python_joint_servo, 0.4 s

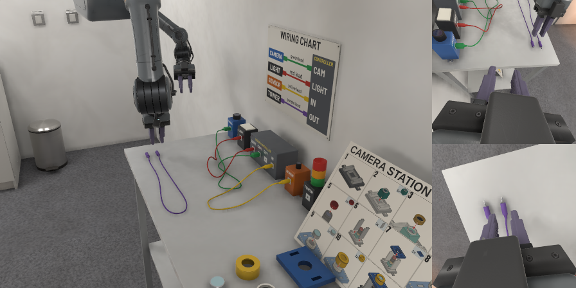R joints -7 27 -68 107 -14 -67 0, 123 3 70, 3 21 -98, 99 -11 1, 26. L joints 52 58 -95 88 -44 37 7, 334 216 182, -26 -78 -57, -95 31 0, 30. Torso joints 693. Base. Camera -268 -1335 685, 39 82 -42, 90 -44 -1
right.servo_j([-0.123, 0.466, -1.185, 1.863, -0.243, -1.161, 0.005])
right.gripper.move(0.026)
left.servo_j([0.902, 1.011, -1.660, 1.531, -0.768, 0.651, 0.128])
left.gripper.move(0.030)
torso.move(0.693)
base.move(0.000, 0.000, 0.000)

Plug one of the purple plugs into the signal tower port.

right.servo_j([-0.104, 0.441, -1.199, 1.755, -0.234, -1.080, -0.017])
